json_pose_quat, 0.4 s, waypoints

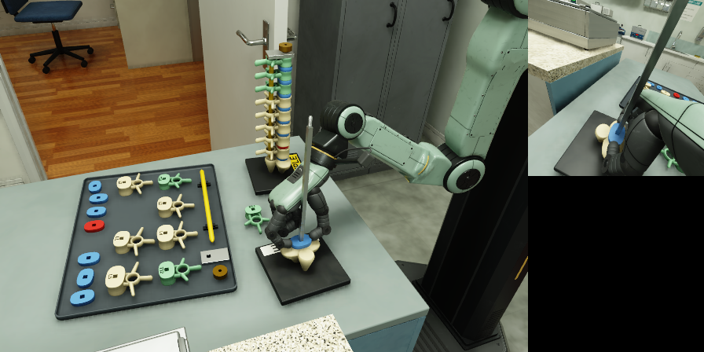R 501 72 64, -2 34 -94, 100 4 0, 23, tips 22 28 129, 22 85 130, 8 54 78, -14 51 69. Base. Camera 766 610 686, -26 -75 -60, -95 32 0
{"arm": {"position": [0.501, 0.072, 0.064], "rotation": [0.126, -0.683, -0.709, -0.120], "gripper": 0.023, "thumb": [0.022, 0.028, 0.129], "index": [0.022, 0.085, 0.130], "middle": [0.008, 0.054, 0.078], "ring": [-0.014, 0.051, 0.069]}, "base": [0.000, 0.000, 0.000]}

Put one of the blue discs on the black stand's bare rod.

{"arm": {"position": [0.501, 0.072, 0.062], "rotation": [0.125, -0.686, -0.706, -0.121], "gripper": 0.008, "thumb": [0.022, 0.030, 0.128], "index": [0.023, 0.081, 0.129], "middle": [0.008, 0.053, 0.078], "ring": [-0.014, 0.050, 0.070]}}
